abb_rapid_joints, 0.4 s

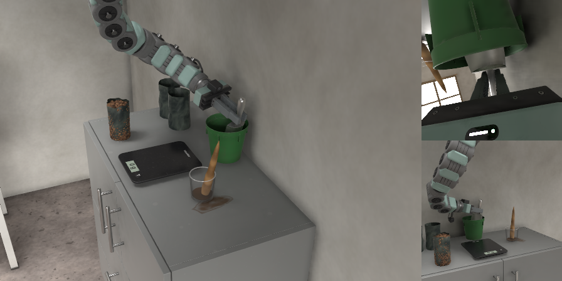R joints -96 -6 -13 18 -109 -26 125, 257 235 154, 91 32 -28, -32 95 3, 17. Torso joints 581. Camera 1410 -416 850, -78 38 -51, 43 90 2
MoveAbsJ [-96.2,-6.2,-13.0,17.8,-108.7,-26.1,124.9], vmax, fine, tool0;
g_MoveTo 16.7;
Set_torso [581.4];

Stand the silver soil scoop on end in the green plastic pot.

g_MoveTo 39.7;
